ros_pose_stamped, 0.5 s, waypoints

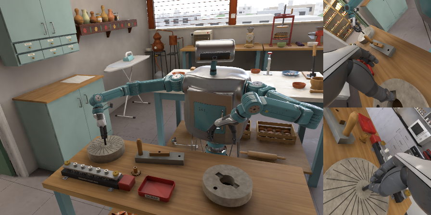R 547 -493 115, 2 0 -100, 64 76 1, 4, tips 15 36 124, 22 54 125, 5 56 125. L 447 181 224, 0 0 -100, -9 100 0, 82, tips 15 2 125, 21 -96 125, 4 -96 125. Base. Camera 1263 425 756, -75 -52 -40, -54 84 -7
right_pose: {position: {x: 0.5470, y: -0.4933, z: 0.1149}, orientation: {x: 0.343, y: 0.939, z: 0.004, w: 0.012}}
right_gripper: {position: 0.0036}
right_thumb: {thumb_x: 0.0155, thumb_y: 0.0363, thumb_z: 0.1241}
right_index: {index_x: 0.0216, index_y: 0.0538, index_z: 0.1255}
right_middle: {middle_x: 0.0046, middle_y: 0.0561, middle_z: 0.1249}
left_pose: {position: {x: 0.4473, y: 0.1810, z: 0.2236}, orientation: {x: -0.043, y: 0.999, z: 0.002, w: 0.000}}
left_gripper: {position: 0.0825}
left_thumb: {thumb_x: 0.0152, thumb_y: 0.0016, thumb_z: 0.1246}
left_index: {index_x: 0.0211, index_y: -0.0956, index_z: 0.1255}
left_middle: {middle_x: 0.0042, middle_y: -0.0962, middle_z: 0.1253}
base: {forward: 0.0000, left: 0.0000, turn_left: 0.000}

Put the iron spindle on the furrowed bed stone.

right_pose: {position: {x: 0.5470, y: -0.4935, z: 0.1075}, orientation: {x: 0.343, y: 0.939, z: 0.004, w: 0.011}}
right_gripper: {position: 0.0000}
right_thumb: {thumb_x: 0.0160, thumb_y: 0.0414, thumb_z: 0.1226}
right_index: {index_x: 0.0211, index_y: 0.0504, index_z: 0.1243}
right_middle: {middle_x: 0.0048, middle_y: 0.0534, middle_z: 0.1236}
left_pose: {position: {x: 0.4473, y: 0.1812, z: 0.2237}, orientation: {x: -0.043, y: 0.999, z: 0.002, w: 0.000}}
left_gripper: {position: 0.0828}
left_thumb: {thumb_x: 0.0154, thumb_y: 0.0019, thumb_z: 0.1246}
left_index: {index_x: 0.0211, index_y: -0.0956, index_z: 0.1254}
left_middle: {middle_x: 0.0042, middle_y: -0.0964, middle_z: 0.1253}
base: {forward: -0.0001, left: 0.0000, turn_left: 0.000}
